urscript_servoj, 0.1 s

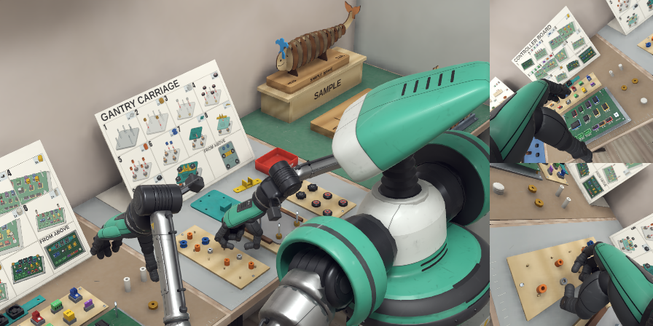R joints 75 40 -81 117 48 -64 43, 456 2 872, 0 0 -100, 79 62 0, 11, tips 17 28 106, 17 66 108, 7 43 74, -10 40 66, -21 39 60. L joints -12 73 61 131 85 -98 25, 363 380 1116, 0 0 -100, -100 0 0, 96, tips 15 12 123, 21 -106 124, 4 -106 125, -13 -107 122, -28 -104 102. Torso joints 235. Base. Camera -592 1088 2065, 58 -61 -53, -73 -68 -1
servoj([1.3101, 0.6916, -1.4204, 2.0419, 0.8347, -1.1123, 0.7480]) # right
rq_move(226) # right
set_thumb([0.017, 0.028, 0.106]) # right
set_index([0.017, 0.066, 0.108]) # right
set_middle([0.007, 0.043, 0.074]) # right
set_ring([-0.010, 0.040, 0.066]) # right
set_little([-0.021, 0.039, 0.060]) # right
servoj([-0.2117, 1.2708, 1.0676, 2.2787, 1.4822, -1.7167, 0.4433]) # left
rq_move(0) # left
set_thumb([0.015, 0.012, 0.123]) # left
set_index([0.021, -0.106, 0.124]) # left
set_middle([0.004, -0.106, 0.125]) # left
set_ring([-0.013, -0.107, 0.122]) # left
set_little([-0.028, -0.104, 0.102]) # left
set_torso([0.235])
set_base([0.000, 0.000, 0.0000])

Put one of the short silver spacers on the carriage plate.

servoj([1.3005, 0.6915, -1.4255, 2.0368, 0.8231, -1.1025, 0.7464]) # right
rq_move(225) # right
set_index([0.017, 0.065, 0.108]) # right
set_middle([0.007, 0.044, 0.073]) # right
set_base([0.000, 0.000, 0.0002])
